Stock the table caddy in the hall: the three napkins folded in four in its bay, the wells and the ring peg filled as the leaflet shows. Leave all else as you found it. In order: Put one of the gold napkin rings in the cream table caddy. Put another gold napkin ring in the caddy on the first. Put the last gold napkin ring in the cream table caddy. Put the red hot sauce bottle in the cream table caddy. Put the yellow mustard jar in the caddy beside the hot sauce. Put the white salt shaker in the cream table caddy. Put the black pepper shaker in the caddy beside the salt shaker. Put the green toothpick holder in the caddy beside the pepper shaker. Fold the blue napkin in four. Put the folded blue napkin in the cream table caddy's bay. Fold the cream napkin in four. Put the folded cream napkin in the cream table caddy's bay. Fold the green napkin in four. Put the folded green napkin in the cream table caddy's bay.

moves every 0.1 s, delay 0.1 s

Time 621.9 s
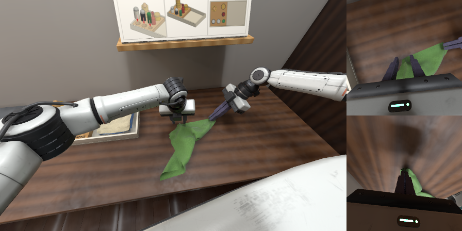C549 R547620347451587499515507401002e620538288 L507618342510594533600492495040e438547280 E481549

L493484496499514502500
L493489493499515502500
L493493493500516502500
L493497493500516502500
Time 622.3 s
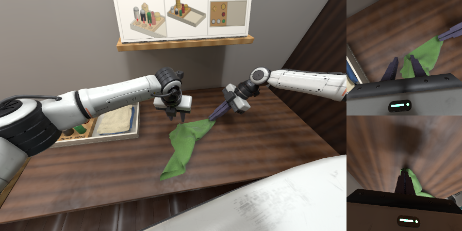C549 R547620347451587499515507401002e620538288 L504611340513595529597494475044e432543280 E481549

L492498492499516502500
L491498492499516502500
L492498492499516501500
L492498492499516501500
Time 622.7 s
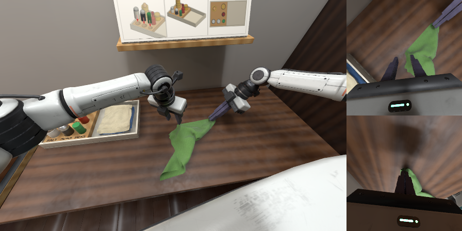C549 R547620347451587499515507401002e620538288 L501609337517595525587497451044e426543279 E481549

L492498491499516502500
L492498491499516502500
L492498492499516502500
L492498492499516502500
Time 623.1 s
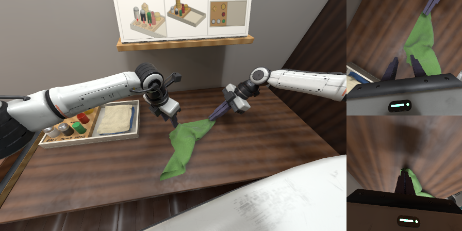C549 R547620347451587499515507401002e620539288 L497609333521596519573498431044e421542277 E481549

L492498492499516502500
L491498492500516502500
L492497492500516502500
L491497492499516502500
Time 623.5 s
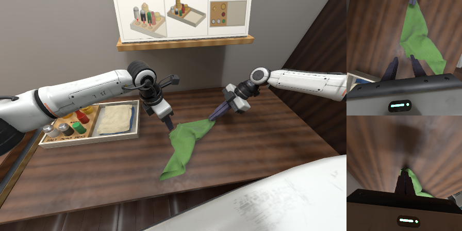C549 R547620347451587499515507401002e620538288 L494608329522597513553500415044e418542276 E481549

L492498491499516502500
L492499492499515502500
L492498492499514502500
L492498493499513502500
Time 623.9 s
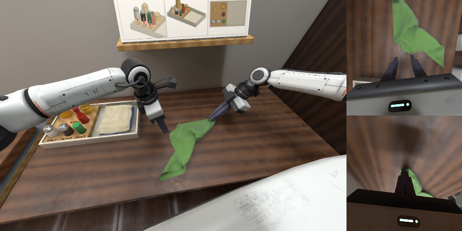C549 R547620347451587499515507401002e620538288 L490607326522597507531500405044e415541275 E481549

L494499495499510501500
L496500497500507501500
L499500498
hold
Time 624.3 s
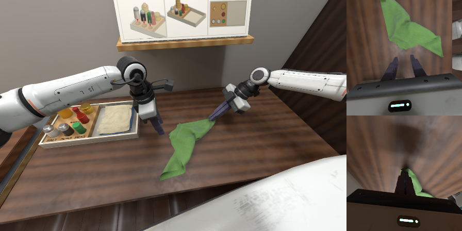C549 R547620347451587499515507401002e620538288 L487606323520598503515500401044e414541275 E481549

hold
hold
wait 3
L503501500499499500500
L508502499499498500497
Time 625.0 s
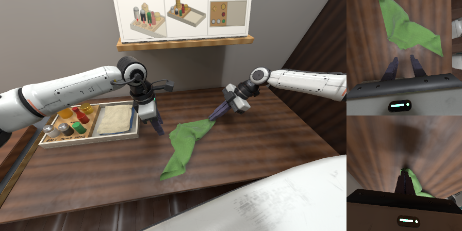C549 R547620347451587499515507401002e620538288 L487606323520598503515500401044e414540275 E481549

L515505497499497501500
L520507497499495501500
L524508497499494501500
L526508497499493501500
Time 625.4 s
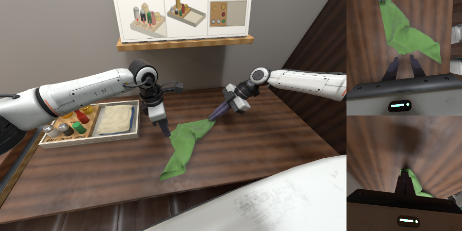C549 R547620347451587499515507401002e620538288 L496609322519598502522498403041e422541278 E481549

L526509497499493501500
L523510497499495500500
L518512498499497500500
L513514498500498500500
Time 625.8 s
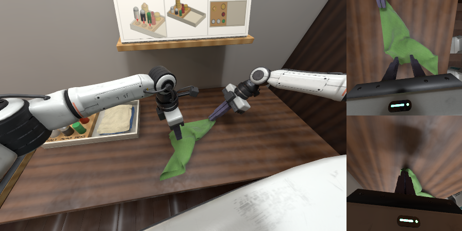C549 R547620347451587499515507401002e620538288 L505613321518598502530497405041e429543279 E481549

L509514499
L506513499
L503510500
L502506500
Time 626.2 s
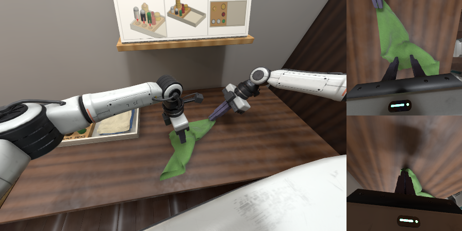C549 R547620347451587499515507401002e620538288 L509619320517598502531497405041e433546279 E481549

hold
L500501500500500500497
L500500500500500500496
L500500500500500500509
hold
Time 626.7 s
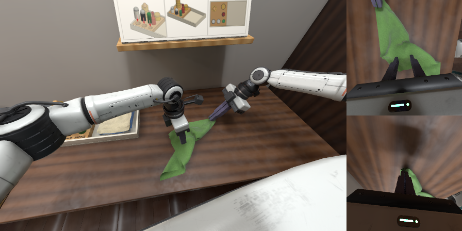C549 R547620347451587499515507401002e620538288 L509620320518598502531497405038e434547279 E481549

hold
hold
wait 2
L501502500
L501503500
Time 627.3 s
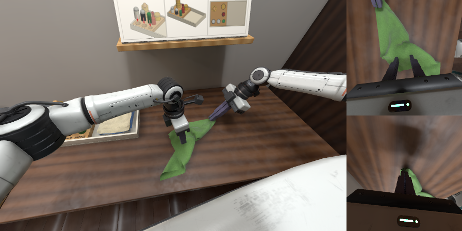C549 R547620347451587499515507401002e620538288 L509620320517598502531497405040e434547279 E481549

L501503500
L500503500
L500503500
L500503500500500500495
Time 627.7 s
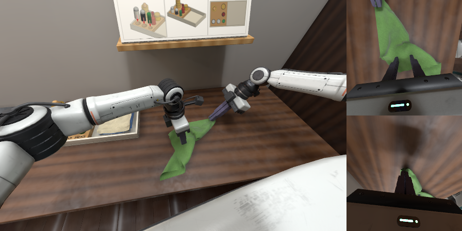C549 R547620347451587499515507401002e620538288 L510621320518598502531497405040e434548279 E481549

hold
L501502500
L501503500
L500503500
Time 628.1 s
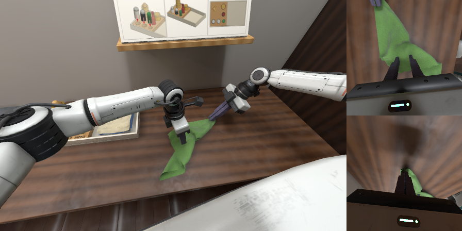C549 R547620347451587499515507401002e620538288 L510622320518598502531497405035e434548279 E481549

L500503500
L500503500500499500495
L501503500
L501503500500500500500
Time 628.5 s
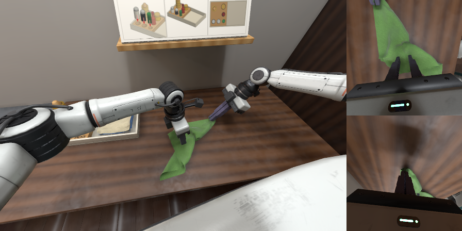C549 R547620347451587499515507401002e620538288 L510623320517598502531497405030e435549279 E481549

L500504500
L500504500500500500495
hold
L500503499
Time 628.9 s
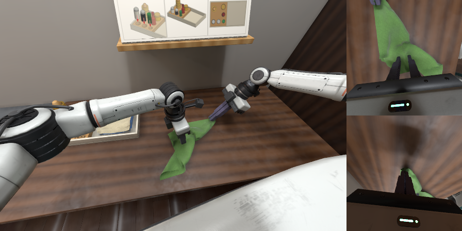C549 R547620347451587499515507401002e620539288 L510624320517598503532498405025e435549279 E481549

hold
L500503499499500500495
hold
L500503499499500500497
hold
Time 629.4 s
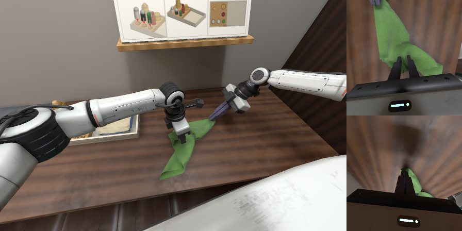C549 R547620347451587499515507401002e620539288 L510624320517599503532497405020e435549279 E481549

L500503499499500500497
hold
hold
hold
L500504499500500499495
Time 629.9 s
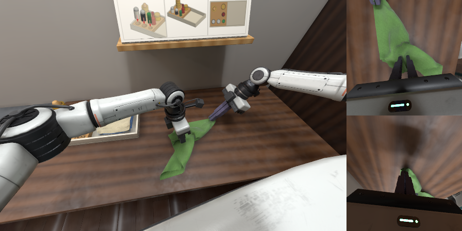C549 R547620347451587499515507401002e620538288 L510624320517599503532497405015e435549279 E481549

hold
L500503500499500500500
hold
hold
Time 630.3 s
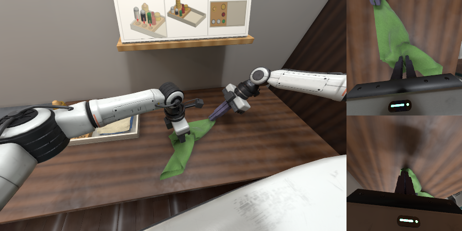C549 R547619347451587499515507401002e620539288 L510624320517598503532497405010e435549279 E481549

hold
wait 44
L500503499500500500497
hold
hold
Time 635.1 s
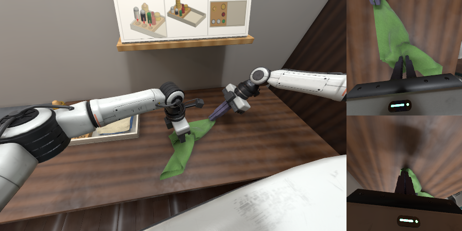C549 R547620347451587499515507401002e620538288 L510624320517598503532497405005e435549279 E481549

hold
L500503500500500500495
hold
hold
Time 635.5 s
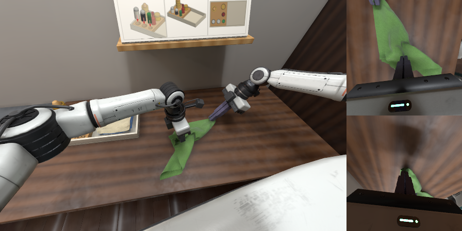C549 R547619347451587499515507401002e620539288 L510624320517598503532497405002e435549279 E481549

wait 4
L500504501
hold
hold
L499501501500500499500
R500500500 L499497501
R500499499 L499491500500501498500
R501497498500501500500 L500484500501501497500
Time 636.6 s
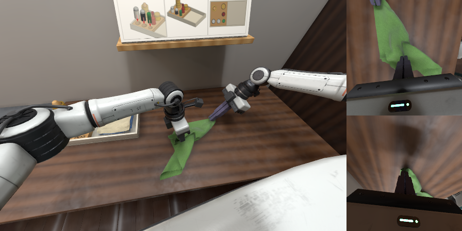C549 R547619346451587499515507401002e620538288 L510623320518598502531496405002e434549279 E481549

R501496497 L499480500502501496500
R501496496500500501500 L499479500503501495500
R501495495 L498479500504502494500
R501494495501500501500 L498478500504503493500
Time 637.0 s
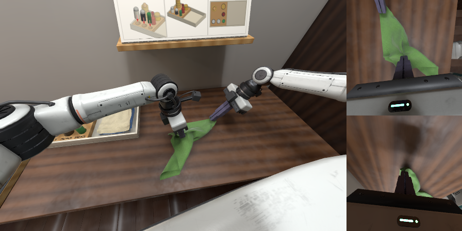C549 R548617345450587499515507401002e622538286 L509613320526596507529499404002e426545278 E481549

R501494495501500501500 L498478500504503493500
R501494494 L498478500504502493500
R502494494500500501500 L498478500504502494500
R502494495501500501500 L498478500504503494500
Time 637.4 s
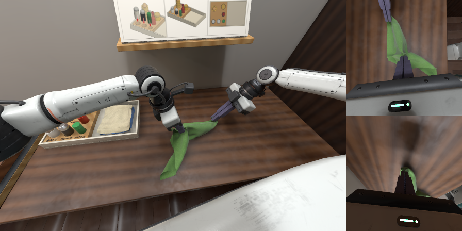C549 R548615342450586500514509401002e623537283 L509604320535593511526502403002e420544277 E481549

R501494495501500501500 L498481500504503494500
R501495495500500501500 L498483500504502494500
R501497497 L499488500503501496500
R501498498500500501500 L499492500501501498500
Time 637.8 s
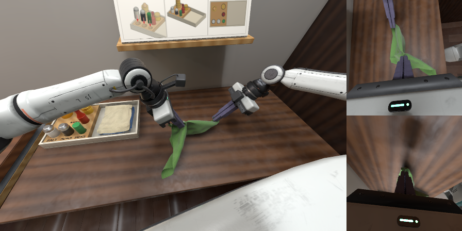C549 R549613340448586501514510401002e625537280 L508596320544589516523506403002e413543274 E481549

L500496500500501499500
hold
hold
hold
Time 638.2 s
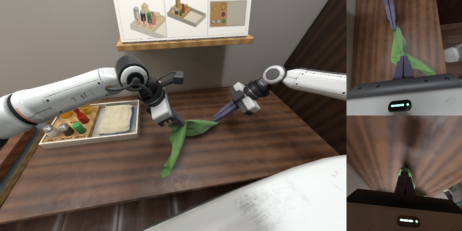C549 R549612340448585501514510401002e626536279 L508594320545588515522506403002e412543274 E481549

hold
hold
hold
hold
hold
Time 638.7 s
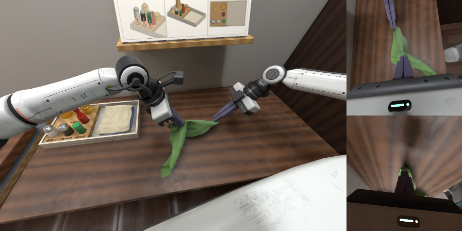C549 R549612340448585501514510401002e626536279 L508594320545588515522506403002e412543274 E481549

hold
hold
R500495498501499500500 L498496499501500499500
R499490495501499501500 L497491497502501499500
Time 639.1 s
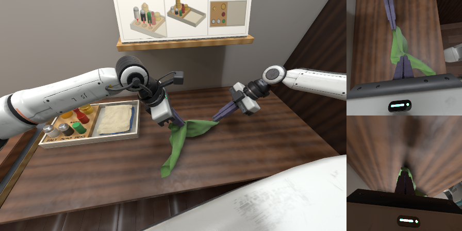C549 R549612340448585501514510402002e626536279 L508594320545588515522506403002e412543274 E481549

R498482491502500502500 L495485495503502498500
R498475488502500503500 L494480494504502497500
R498470485502499504500 L492475493505503496500
R497468484502499504500 L492473492505503496500
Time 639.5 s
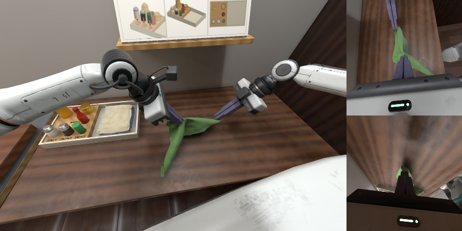C549 R548603336445583504514514402002e628535274 L505587318549585519520511403002e407541272 E481549

R497467484502499504500 L492473491505503496500
R497467484502498505500 L492473491506503497500
R497467484503498505500 L492474490505503497500
R497468483503499504500e507502481 L492474490504503496500
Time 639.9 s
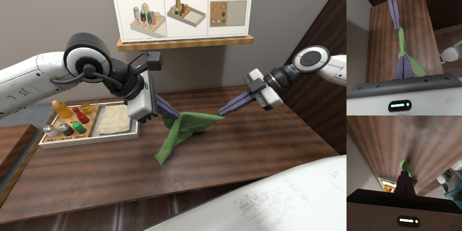C549 R546588328439579506515519403002e632534265 L502575314555580524516518403002e399538267 E481549

R497468482502499504500e505504483 L493475489504502497500
R497468482501499504500e504503485 L494476487503502497500
R498468482501499503500e502502486 L495477486503502497500
R498468481502499503500e502503486 L495477485503501497500
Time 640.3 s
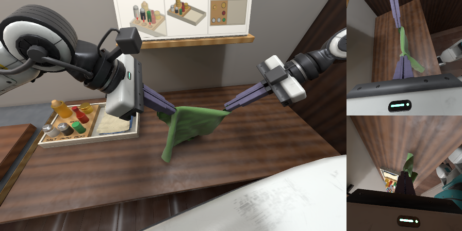C549 R545571319435575508515524404002e634534255 L498562308560575527514523404002e392535262 E481549

R498468481502499503500e502504488 L496477485503501497500
R498469481501499503500e501504491 L496478486502501497500
R498469481501499503500 L495478486502501498500
R497468481502498504500 L495478485502501498500
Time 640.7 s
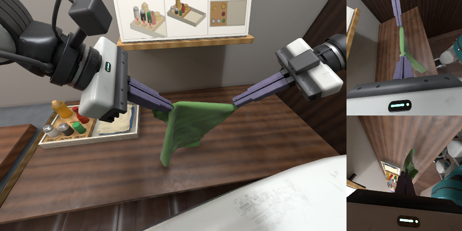C549 R544559312432572510514527405002e635536251 L496553302563572529514526405002e389533258 E481549

R498469481 L496478485502501497500
R499470481501499503500 L497478485502501497500
R498472481501499503500 L498480485502501498500
R499475483501499502500 L498482486502501499500
